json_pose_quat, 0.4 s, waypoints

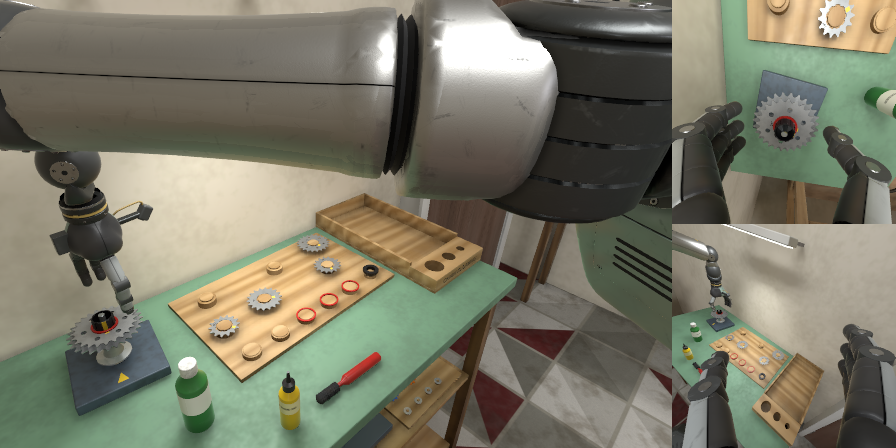R 512 -111 537, 51 81 -28, 85 -43 31, 126, tips 0 -75 145, 23 74 147, 0 74 147, -23 74 147. L 499 644 172, 7 1 -100, -85 -52 -7, 92, tips 0 56 145, 23 -55 146, 0 -54 147, -23 -54 147. Base. Camera -116 427 603, 84 -24 -49, -27 -96 2
{"right": {"position": [0.512, -0.111, 0.537], "rotation": [0.198, -0.627, -0.496, -0.567], "gripper": 0.126, "thumb": [0.000, -0.075, 0.145], "index": [0.023, 0.074, 0.147], "middle": [0.000, 0.074, 0.147], "ring": [-0.023, 0.074, 0.147]}, "left": {"position": [0.499, 0.644, 0.172], "rotation": [0.021, -0.872, 0.489, -0.030], "gripper": 0.092, "thumb": [0.000, 0.056, 0.145], "index": [0.023, -0.055, 0.146], "middle": [0.000, -0.054, 0.147], "ring": [-0.023, -0.054, 0.147]}, "base": [0.000, 0.000, 0.000]}

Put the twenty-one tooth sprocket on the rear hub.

{"left": {"position": [0.584, 0.524, 0.185], "rotation": [0.041, -0.893, 0.421, -0.156], "gripper": 0.095, "thumb": [0.000, 0.057, 0.144], "index": [0.023, -0.056, 0.146], "middle": [0.000, -0.055, 0.147], "ring": [-0.023, -0.055, 0.147]}}
